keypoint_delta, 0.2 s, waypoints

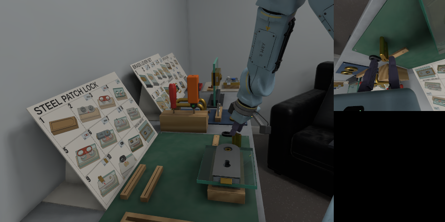R 198 344 708, -25 93 28, -74 0 -67, 26. Base. Camera 403, -3 34 94, 100 8 0

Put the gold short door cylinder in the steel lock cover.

R501504502499500500499500500 B500500500
